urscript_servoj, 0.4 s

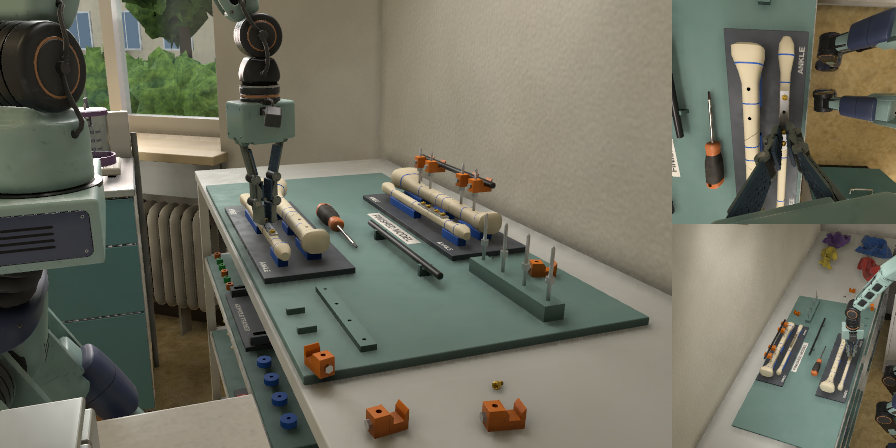R joints -51 22 -33 134 24 30 73, 347 121 79, 0 0 -100, -96 -27 0, 8. Torso joints 348. Base. Camera 130 -842 357, 32 90 -29, 94 -34 0
servoj([-0.8903, 0.3790, -0.5823, 2.3372, 0.4227, 0.5204, 1.2693])
rq_move(240)
set_torso([0.348])
set_base([0.000, 0.000, 0.0000])

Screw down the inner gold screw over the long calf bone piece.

servoj([-1.1033, 0.4515, -0.8288, 2.3378, 0.6316, 0.5788, 2.0003])
rq_move(225)
